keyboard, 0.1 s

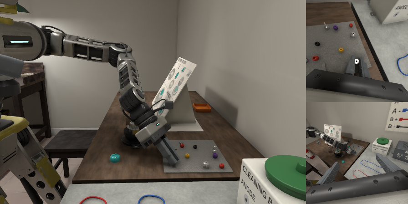R -199 33 287, 71 38 59, 67 -9 -74, 110. L 61 325 560, 58 75 -30, -46 0 -89, 12. Base. Camera 346, 0 27 96, 100 0 0

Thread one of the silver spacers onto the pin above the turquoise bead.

L> a1 r15 w6 q1 x5
